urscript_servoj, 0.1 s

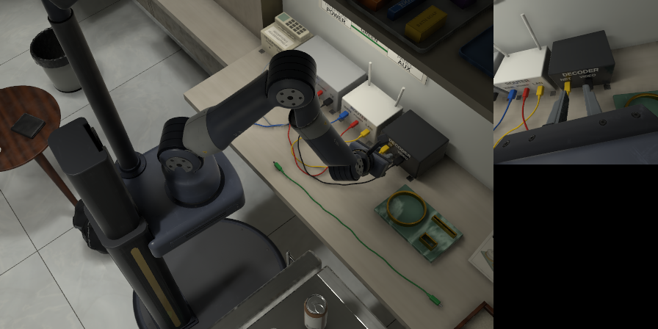R joints 39 53 100 -76 -40 34, 540 -209 105, 77 18 -62, 23 -97 1, 29. Torso joints 536. Camera -165 -816 1418, 24 51 -83, 84 -54 -9
servoj([0.6796, 0.9166, 1.7523, -1.3351, -0.6946, 0.5882])
rq_move(189)
set_torso([0.536])

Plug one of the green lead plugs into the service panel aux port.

servoj([0.7267, 0.8945, 1.7783, -1.5442, -0.7947, 0.6034])
rq_move(203)
